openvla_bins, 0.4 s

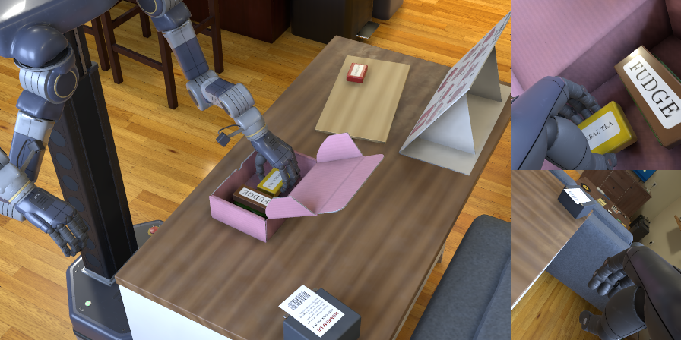R -379 146 1526, 20 77 61, 88 14 -46, 29, tips 15 25 124, 21 69 125, 4 69 125, -13 70 122, -27 72 109. L 49 32 1872, 4 73 68, -83 -35 43, 50, tips 15 -11 124, 21 -76 125, 4 -76 125, -13 -76 122, -28 -90 109. Base. Camera 1320, -4 -73 -68

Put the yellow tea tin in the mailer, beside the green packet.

128 128 128 128 128 128 77 128 128 128 128 128 128 128 128 128 128 128 128 128 128 128 128 129 129 128 128 128 95 128 139 129 128 123 128 128 124 129 128 127 128 128 128 128 128 128 128
